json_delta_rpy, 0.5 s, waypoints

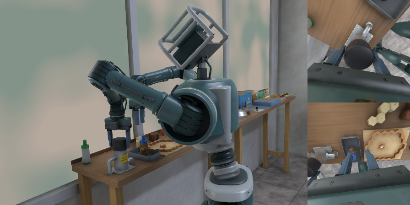R 387 -266 1047, 0 1 -100, -25 -97 0, 37. L 409 -46 994, 0 -2 -100, -100 6 0, 74. Base. Camera -115 1104 1379, 29 -94 -16, -96 -29 -5

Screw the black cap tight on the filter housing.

{"right": {"position": {"x": 0.1, "y": 0.0, "z": 0.0}}, "left": {"position": {"x": 0.2, "y": -0.3, "z": 0.0}, "rotation": {"roll": 0.0, "pitch": 0.0, "yaw": -23.8}, "grip": 0.55}}
